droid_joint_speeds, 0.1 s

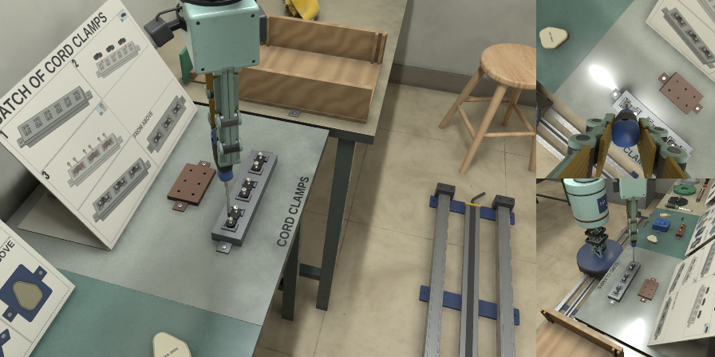R joints 40 36 101 0 43 -74, 623 -499 222, 0 0 -100, 55 -83 0, 32. Torso joints 145. Camera 394 28 726, 21 -67 -71, -96 -29 0

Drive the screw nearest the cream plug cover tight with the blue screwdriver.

[0.00, 0.01, -0.01, 0.01, 0.01, -1.48, 1.00, 0.000]
